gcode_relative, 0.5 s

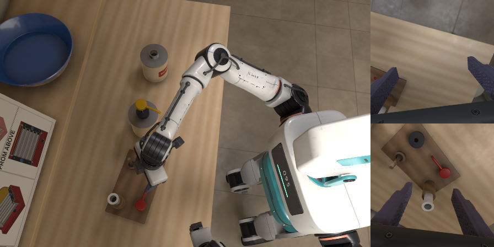R 559 -105 240, 22 7 -97, -25 97 1, 73. L 431 152 288, 0 0 -100, -8 100 0, 128. Base. Camera 510 95 1217, -11 -34 -93, -98 20 5

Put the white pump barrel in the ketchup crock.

T1 G91 G1 X89.4 Y25.1 Z-39.1 A0.6 B-5.3 C5.3 S66.0
